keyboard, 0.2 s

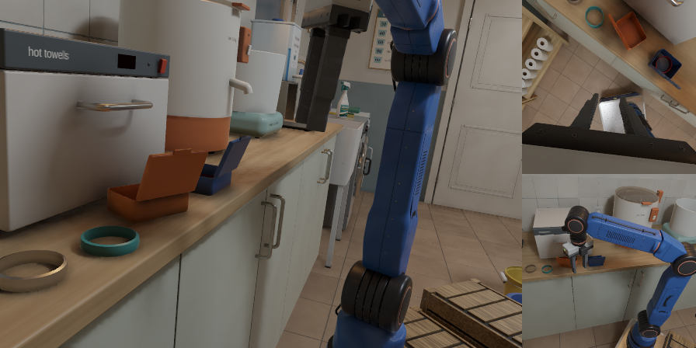R 74 49 580, -7 100 2, -17 -4 99, 50. Camera 211, 2 22 97, 99 -11 0

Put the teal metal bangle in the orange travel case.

> a36 f12 s29 e7 j2 x19
